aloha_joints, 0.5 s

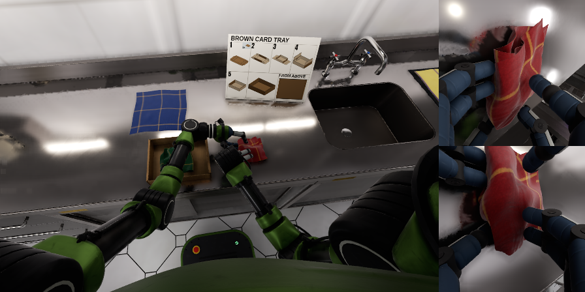R joints -27 -10 113 -10 -87 99, 455 -174 34, 42 -64 -64, 1 -70 71, 22, tips 0 -20 146, 12 19 146, -12 19 147. L joints -21 21 60 88 -75 87, 520 -168 36, -14 -71 -69, 0 -70 72, 35, tips 0 27 146, 12 -25 146, -12 -25 146. Torso joints 725. Base. Camera 98 -10 813, 48 -7 -88, -15 -99 0
[-0.368, 0.369, 1.044, 1.542, -1.304, 1.520, 0.27, 0.000, 0.027, 0.146, 0.012, -0.025, 0.146, -0.012, -0.025, 0.146, -0.469, -0.178, 1.965, -0.182, -1.513, 1.725, 0.17, 0.000, -0.020, 0.146, 0.012, 0.019, 0.146, -0.012, 0.019, 0.147, 0.725, 0.000, 0.000, 0.000]

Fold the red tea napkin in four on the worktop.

[-0.367, 0.365, 1.042, 1.559, -1.301, 1.505, 0.14, 0.000, 0.017, 0.146, 0.012, -0.018, 0.146, -0.012, -0.019, 0.146, -0.469, -0.178, 1.965, -0.182, -1.513, 1.725, 0.01, 0.000, -0.008, 0.146, 0.012, 0.010, 0.146, -0.012, 0.008, 0.147, 0.725, 0.000, 0.000, 0.000]
